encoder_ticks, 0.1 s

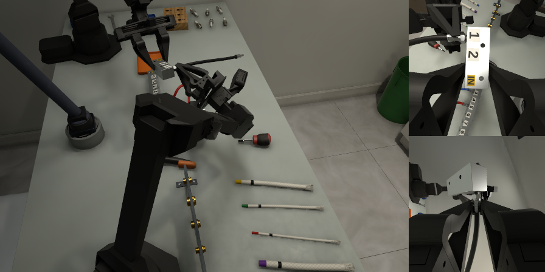R joints 36 28 108 110 106 -51, 281 -78 240, -51 75 43, 12 -43 89, 10. L joints 67 8 90 15 39 161, 236 -37 233, 11 -69 -71, -98 -18 2, 30. Camera 151 -651 672, 20 62 -76, 95 -32 0
2463,2364,3271,3299,3257,1467,10,2815,2136,3071,2215,2496,3876,30

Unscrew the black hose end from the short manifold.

2472,2384,3268,3328,3287,1445,35,2815,2135,3071,2215,2496,3876,26
